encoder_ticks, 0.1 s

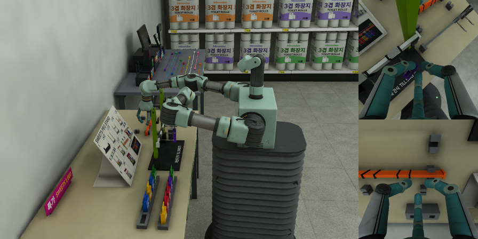R joints 94 29 -107 40 130 -91 -26, 682 -347 75, 11 0 -99, 45 89 5, 32, tips 0 -24 147, 20 12 147, -21 12 146. L joints 101 1 -94 104 -131 77 -7, 460 -181 170, 36 -41 -84, -17 -91 38, 15, tips 0 16 147, 14 -7 146, -14 -8 146. Torso joints 262. Base. Camera 118 1583 1052, 16 -89 -44, -99 -16 -3
3116,2374,828,2505,3527,1009,1753,32,0,-24,147,20,12,147,-21,12,146,3198,2062,979,3235,559,2924,1969,15,0,16,147,14,-7,146,-14,-8,146,262,0,0,2048

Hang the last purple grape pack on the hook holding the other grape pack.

3116,2374,828,2506,3526,1009,1754,32,0,-24,147,21,12,147,-21,12,147,3266,2004,921,3246,518,2987,1976,15,0,16,147,14,-8,146,-13,-8,147,262,0,0,2048
